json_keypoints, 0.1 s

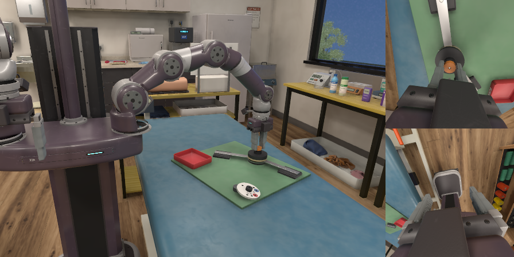R 341 -75 276, 0 0 -100, 0 -100 0, 94. L 23 701 78, 0 1 -100, 13 -99 -1, 29. Base. Camera 943 119 518, -90 29 -33, 30 95 1
{"right": {"points": [341.0, -75.3, 396.4, 340.9, -18.4, 276.3, 340.9, -132.4, 276.4]}, "left": {"points": [23.2, 700.3, 198.0, 26.5, 676.9, 77.9, 20.3, 725.3, 78.2]}, "base": [0.0, 0.0, 0.000]}

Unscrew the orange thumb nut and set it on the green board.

{"right": {"points": [340.9, -75.0, 396.7, 340.8, -18.1, 276.6, 340.8, -132.1, 276.7]}, "left": {"points": [23.6, 700.8, 193.3, 36.1, 684.2, 73.1, 10.7, 718.9, 73.4]}, "base": [0.1, 0.0, 0.000]}
